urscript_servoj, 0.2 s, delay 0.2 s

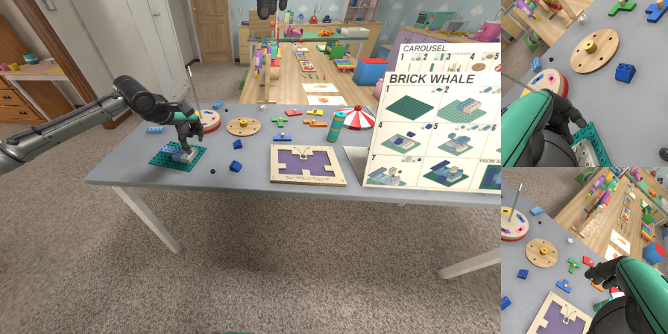R joints 138 14 -74 77 -99 103 -119, 544 15 395, 0 0 -100, 100 0 0, 96, tips 15 -12 123, 21 106 124, 4 106 125, -13 107 122, -28 104 102. L joints 90 57 -69 98 66 -64 27, 641 230 74, 0 -1 -100, -97 24 0, 34, tips 15 -13 124, 15 -80 125, 6 -43 73, -10 -41 64, -22 -39 57. Torso joints 128. Base. Head 5 28. Camera 216 8 402, 71 8 -70, 8 -100 -2
servoj([2.4075, 0.2528, -1.2970, 1.3458, -1.7228, 1.7906, -2.0785]) # right
rq_move(0) # right
set_thumb([0.015, -0.012, 0.123]) # right
set_index([0.021, 0.106, 0.124]) # right
set_middle([0.004, 0.106, 0.125]) # right
set_ring([-0.013, 0.107, 0.122]) # right
set_little([-0.028, 0.104, 0.102]) # right
servoj([1.5706, 0.9960, -1.2049, 1.7023, 1.1600, -1.1143, 0.4720]) # left
rq_move(166) # left
set_thumb([0.015, -0.013, 0.124]) # left
set_index([0.015, -0.080, 0.125]) # left
set_middle([0.006, -0.043, 0.073]) # left
set_ring([-0.010, -0.041, 0.064]) # left
set_little([-0.022, -0.039, 0.057]) # left
set_torso([0.128])
set_base([0.000, 0.000, 0.0000])
set_head([0.0864, 0.4900])

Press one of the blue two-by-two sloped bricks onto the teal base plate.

servoj([2.4062, 0.2531, -1.2976, 1.3471, -1.7232, 1.7897, -2.0776]) # right
servoj([1.5690, 0.8379, -1.2263, 1.8067, 1.0215, -1.2156, 0.6754]) # left
rq_move(165) # left
set_middle([0.006, -0.043, 0.075]) # left
set_ring([-0.010, -0.041, 0.066]) # left
set_little([-0.021, -0.039, 0.060]) # left
set_base([0.000, 0.000, 0.0001])
